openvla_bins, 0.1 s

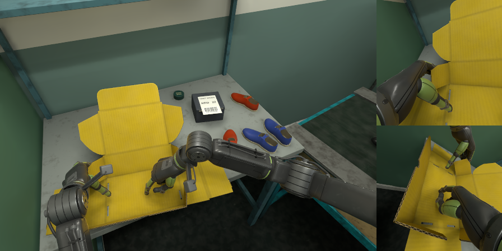R -67 203 704, 5 71 70, -100 -1 8, 0, tips 33 78 95, 29 111 121, 6 40 64, -10 38 59, -22 37 55. L -284 169 693, 16 37 91, 67 64 -38, 96, tips 15 12 123, 21 -106 124, 4 -106 125, -13 -107 122, -28 -104 102. Base. Camera 657, 1 -71 -71

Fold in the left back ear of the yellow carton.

128 128 128 128 128 128 0 128 128 128 128 128 128 128 128 128 128 128 128 128 128 128 128 128 128 128 128 128 255 128 128 128 128 128 128 128 128 128 128 128 128 128 128 128 128 128 128
